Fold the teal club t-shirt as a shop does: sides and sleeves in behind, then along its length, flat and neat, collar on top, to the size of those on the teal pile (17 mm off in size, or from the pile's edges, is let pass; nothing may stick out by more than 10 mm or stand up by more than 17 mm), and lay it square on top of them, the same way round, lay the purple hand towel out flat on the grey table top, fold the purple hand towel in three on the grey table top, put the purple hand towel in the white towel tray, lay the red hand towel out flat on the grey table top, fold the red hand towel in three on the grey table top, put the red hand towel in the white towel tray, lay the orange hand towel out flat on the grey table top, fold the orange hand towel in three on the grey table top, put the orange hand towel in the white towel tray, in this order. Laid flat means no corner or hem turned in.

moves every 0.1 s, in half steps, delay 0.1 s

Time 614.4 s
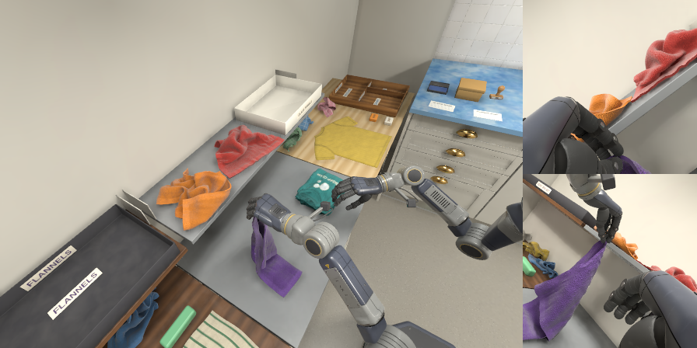C544 R557678393436577493424436491050t515514624i521579625m504580625r487580621l472582609e661696361 L485653374450574544556567451000t514459624i522446626m504446625r487451622l472449610e559678284

R510502496500502496500t500501500i500499500m500499500r500499500l500499500 L486520506
R518506494500504492500i500500501m501500500r500498500l500498500 L472544512500502500500
R520506494500504492500t500506500i500498500m500499500 L466552514
R520506496500504490500t500503500i500497500m500497500r500498500l500498500 L466550514500502500500
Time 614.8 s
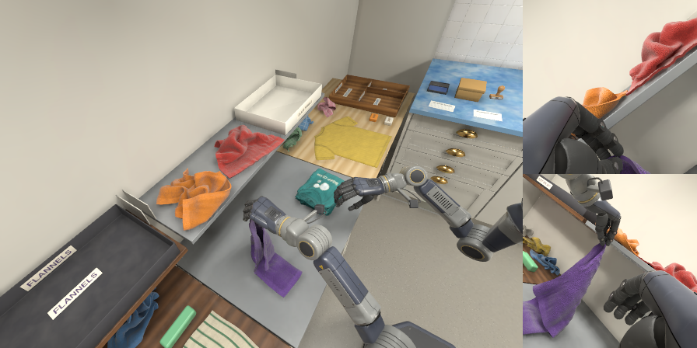C544 R560679392439579494421439493048t515516624i521579626m504579625r487578621l472580609e661696359 L479661377450575545556567450000t514459624i522446626m504446625r487451622l472449610e558677284

R520506496500504490500t500505500m500498500 L468550516
R520508494502504492500t499500500i500498500m500497500r500498500l500498500 L468550516500502502500
R520508494502504492500t500503500i500498500m500499500 L468550514
R520506496500504490500t500507500i500496500m500498500r500498500l500498500 L468550514500502500500
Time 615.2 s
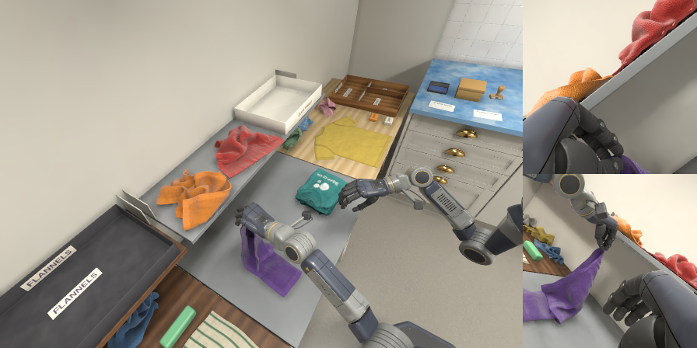C544 R564681392445583497417445495041t515519624i521575625m504576625r487576621l472578609e662697356 L472672380451574545555567449000t514459624i522446626m504446625r487451622l472449610e557675285

R520506496500504490500t500502500i500499500m500499500 L468550514
R520506496500504492500t500498500m500499500 L470546512502502500500t502490497i499507497m501502499
R512504496500502494500 L482526508t502488496i499508497m501503499
Lt502490497i499507498
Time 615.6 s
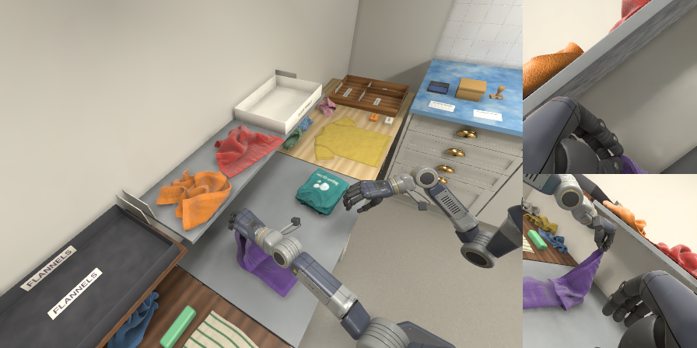C544 R568683391450587498414450498039t515520624i521574625m504575625r487575621l472577609e662697355 L465682384452574546554567449000t514459624i521446626m504446625r487451622l472449610e554671287

Lt502491498i499506498m500502500
Lt502491497
Li499507497m500502499r500501500l500501500
Lt502491497
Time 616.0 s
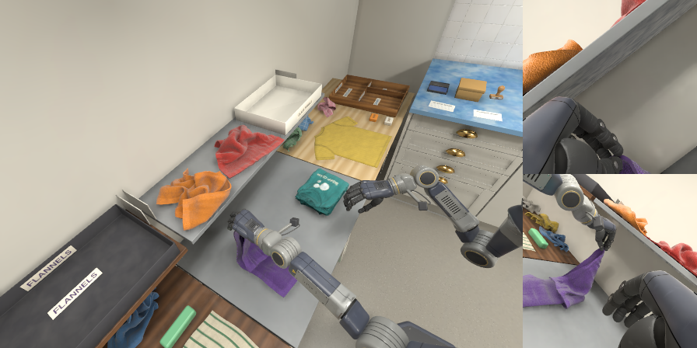C544 R568683391450587498413450498040t515519624i521574625m504575625r487575621l472577609e662697355 L465682384452574546554567449000t514459624i521445626m504446625r487452622l472450610e554671287

L504500498
R502498498 L506500496 B502500500
L508498494 B503501500
L508498494 B505501500
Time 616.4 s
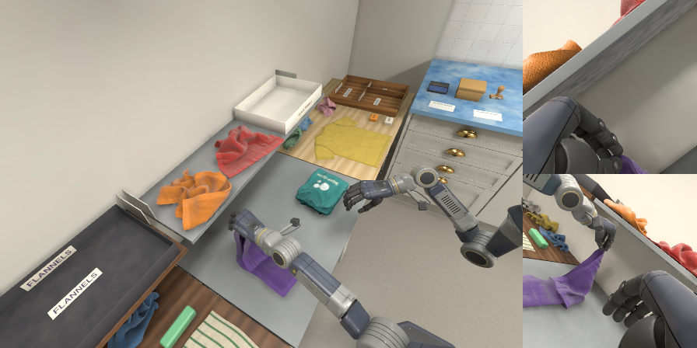C544 R567683392450587498413450498040t515519624i521574625m504575625r487575621l472577609e661697355 L466682384451574546554567449000t514459624i521445626m504446625r487452622l472450610e554672287

L510498494 B506501500
L514498492 B507501500
L516500492 B508501500
L518498490 B509501500
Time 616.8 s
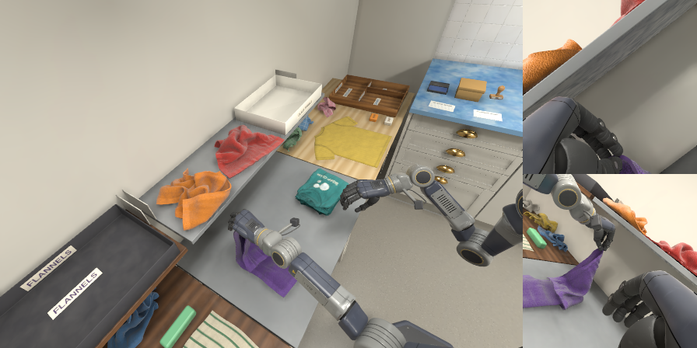C544 R564683393450587498413450498040t515519624i521574625m504575625r487575621l472577609e659697357 L466682384452574546554567449000t514459624i521445626m504446625r487452622l472450610e553675287

L520498490 B510501500
L522498488 B511501500
L524498488 B512502500
L524498488 B513502500
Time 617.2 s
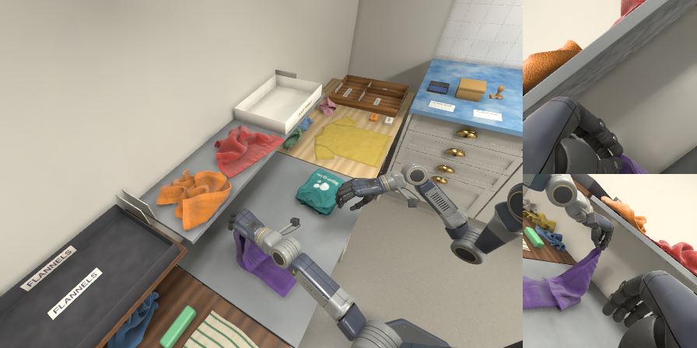C544 R559683395450587498413450498040t515519624i521574625m504575625r487575621l472577609e654697359 L466682384451574546554567449000t514459624i521445626m504446625r487452622l472450610e552679287

L526500486 B514502500
L526500486 B515502500
L528498486 B515502500
L530498486 B515502500
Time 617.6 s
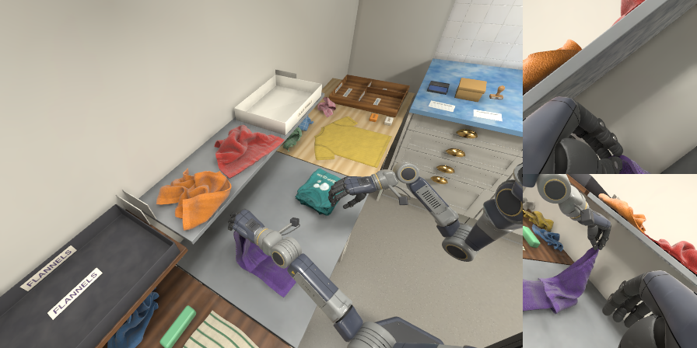C544 R554683398450587498413450498040t515519624i521574625m504575625r487575621l472577609e648697362 L466682384452574546554567449000t514459624i521445626m504446625r487452622l472450610e550683287

L530498484 B515502500
L530498484 B516502500
L530498484 B517503501
L530500484 B517503501
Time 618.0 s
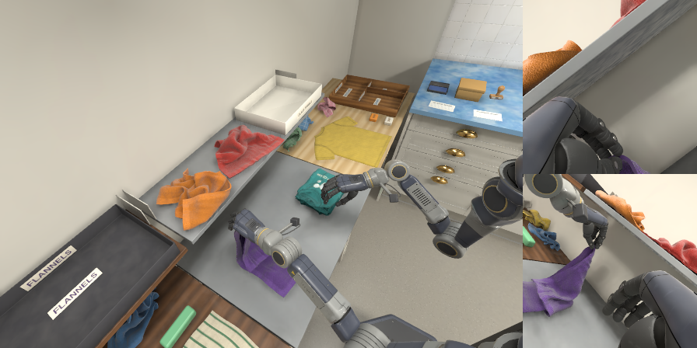C544 R548683401450587498413450498040t515519624i521574625m504575625r487575621l472577609e642697365 L466682384451574546554567449000t514459624i521445626m504446625r487452622l472450610e548687287

L530500484 B516502500
L530498484 B516502500
L532496486 B516502500
L532498486 B516502500
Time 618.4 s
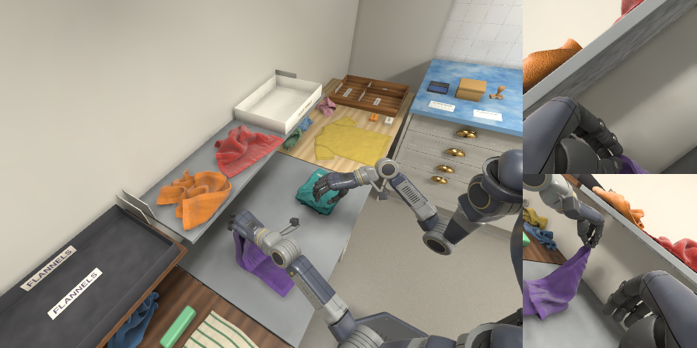C544 R541683404450587498413450497040t515519624i521574625m504575625r487575621l472577609e635697368 L465681384451574546554567449000t514459624i521445626m504446625r487452622l472450610e546690287

L530500486 B515502500
L528500486e510508484 B515502500
L526498486 B515502500
L524498486 B514502500
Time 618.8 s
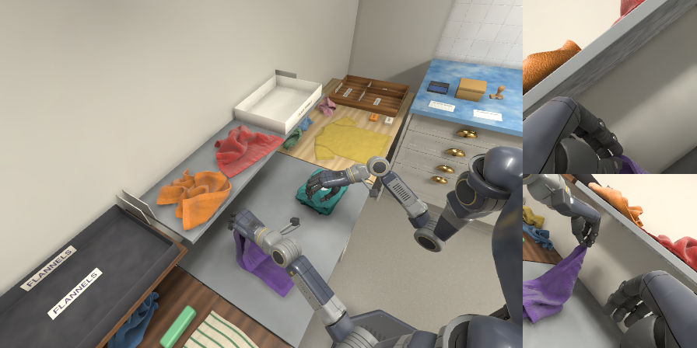C544 R535683407450587498413450497040t515519624i521574625m504575625r487575621l472577609e629697371 L465682384451574546554567449000t514459624i521445626m504446625r487452622l472450610e544692287

L524498488 B513502500
L524500488 B512502500
L522498488 B511502500
L520498490 B510501500
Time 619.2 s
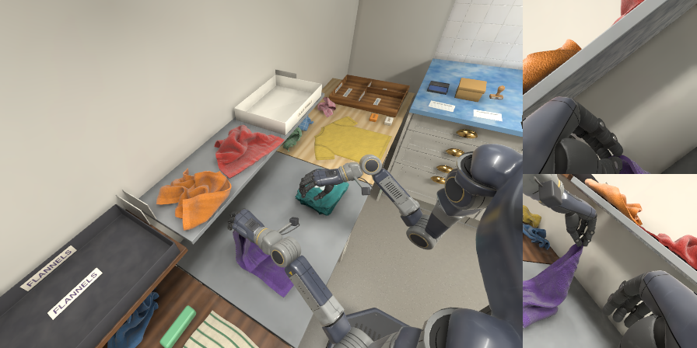C544 R530683409450587498413450497040t515519624i521574625m504575625r487575621l472577609e624697373 L465682384451574546554567449000t514459624i521445626m504446625r487452622l472450610e542694286

L518498492 B509501500
L516500492 B508501500
L512498492 B507501500
L510498492 B505501500
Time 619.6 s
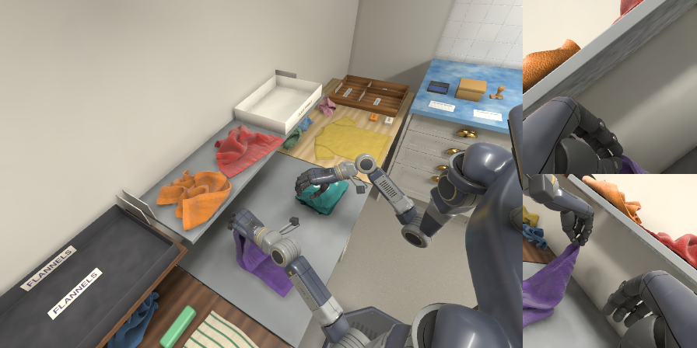C544 R527683411450587498413450497040t515519624i521574625m504575625r487575621l472577609e621697375 L465682384451574546554567449000t514459624i521445626m504446625r487452622l472450610e541695287

L510500494 B504501500
B503500500
L504496496
hold
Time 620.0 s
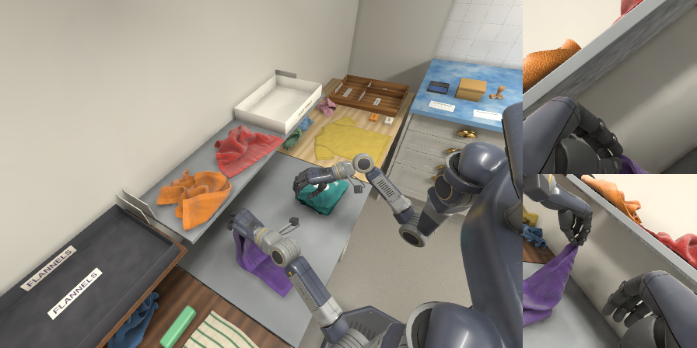C544 R525683411450587498413450497040t515519624i521574625m504575625r487575621l472577609e620697375 L465682384452574546554567449000t514459624i521445626m504446625r487452622l472450610e541695287

L502498498
hold
hold
hold
R492508478500502496500t500501500i500499500r500499500l500499500 L484518500498510498500
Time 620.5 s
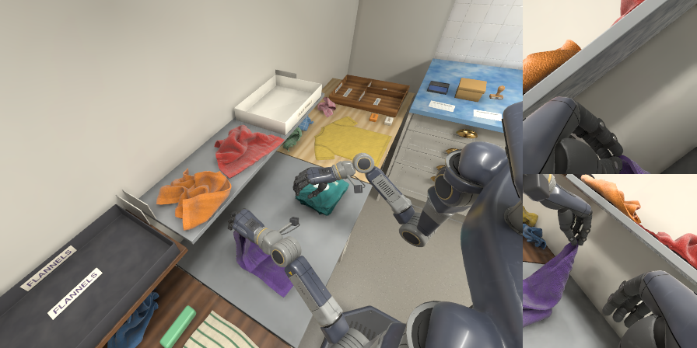C544 R525683411450587498413450497040t515519624i521574625m504575625r487575621l472577609e620697375 L465682384451574546554567449000t514459624i521445626m504446625r487452622l472450610e541695287

R484516458500504492500t500505500i500497500m500499500 L468538502496520498500
R478518450500504492500t500502500i500499500r500499500 L460542500498524498500t502490497m500503499
R478520450502506492500t500508499i500496500m500498500r500498500l500499500 L460540500498524498500t502488496i499509497
R478522452502506492500t500501500i500499500m500499500 L462538500496522498500t502486495i499510497m500504499
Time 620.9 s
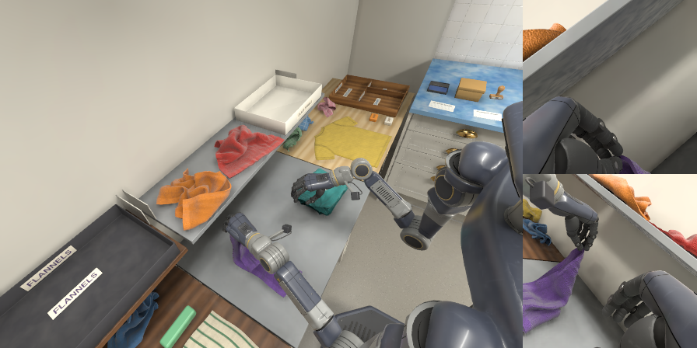C544 R522687404455589499411455500036t515522624i521572625m504574625r487574621l472576609e619698370 L459689385460576551547565440000t514459624i521445626m504446625r487452622l472450610e533693284

R480522454500504492500t500498500i500501500m500499500r500499500 L466536502496522498500t502491497i500507498m500502499
R480524456500504492500t500496501i500502500 L468532504498522498500m500502499
R480524458500506492500i500501500 L468532502498520498500i500507497
R480526456498506492500 L468532502496518498500t502489496i499508497m500503499
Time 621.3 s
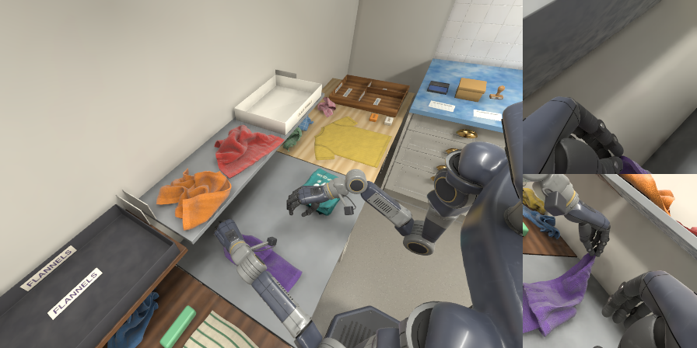C544 R517692394461592502408461503036t515522624i521572625m504573625r488573621l472575609e619698368 L451698386469578554538562432000t514459624i522446626m504446625r487452622l472450610e520688279

R480528456498506492500 L470530504496518498500t502491497i499507498
R480530458500506492500 L472528504498518498500
R480530460500506492500 L474526506498518498500
R480530460500506492500 L474524506498518498500t502490497r500501500l500501500
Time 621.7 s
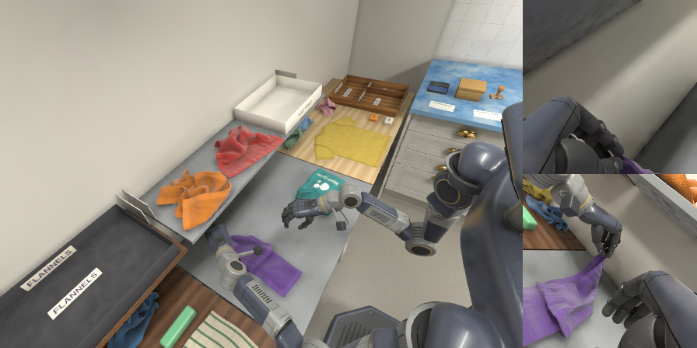C544 R512699384467594503406467508036t515521625i521572625m504573625r488573621l472575609e619698367 L444705387478580556529560425000t514459624i522447626m504447625r487452622l472450610e512681282

R480530460500508492500 L474522506496518500500
R478532460500508492500 L474522506496518500500
R480532464498506494500 L478518506498518500500
R490518478 L490510504
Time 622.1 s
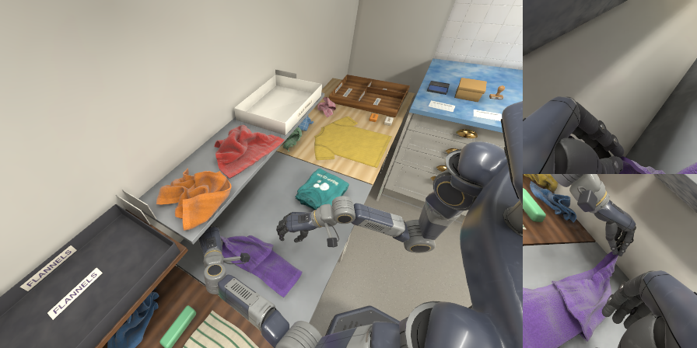C544 R508706376473596504405473513036t515521625i521572625m504573625r488573621l472575609e616698371 L438711388487582556519558421000t514459625i522447626m504447625r487453622l472451610e505672291

R500506492500500498500 L500502500498504500500
R504500498
hold
hold
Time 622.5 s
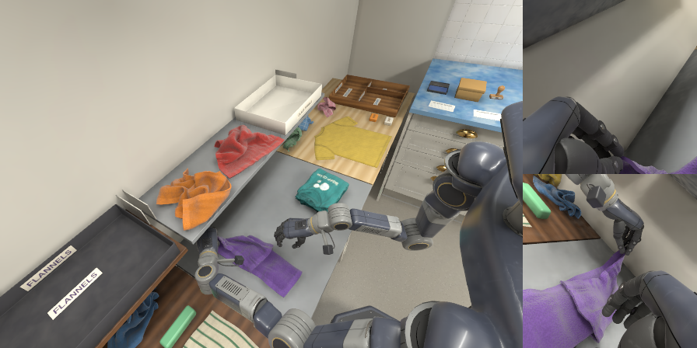C544 R507708374475597504404474514036t515521625i521572625m504573625r488573621l472575609e616698371 L437712389489582556516557420000t514459625i522447626m504447625r487453622l472451610e504671293

hold
R502500502
R502500502
hold
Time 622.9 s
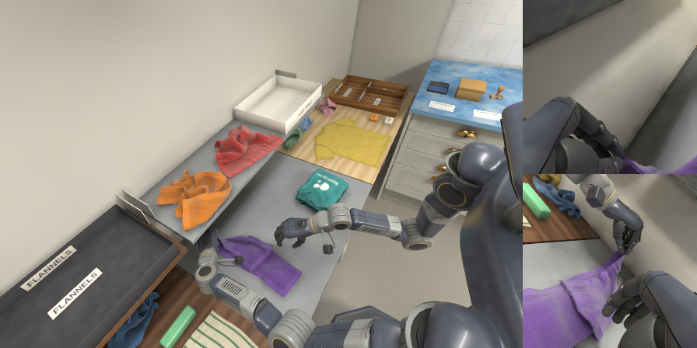C544 R507708374475597504404474514036t515521625i521572625m504573625r488573621l472575609e616698371 L437712388489582556516557420000t514459625i522447626m504447625r487453622l472451610e504671293

R502498500
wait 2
R482514494502504512500
R460530488506508524500
R454536482508510528500
